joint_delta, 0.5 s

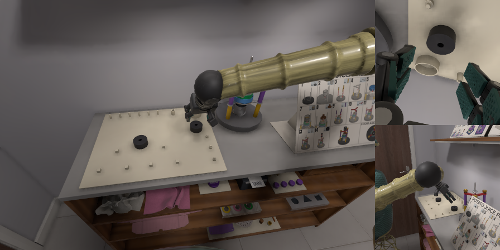R joints 124 40 64 130 -108 -67 89, 666 -73 115, 57 5 -82, -9 100 0, 70. Torso joints 509. Base. Head -3 41. Camera 133 -5 526, 75 -4 -66, -5 -100 0

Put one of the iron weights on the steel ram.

R463491483489451515516500 B500500500
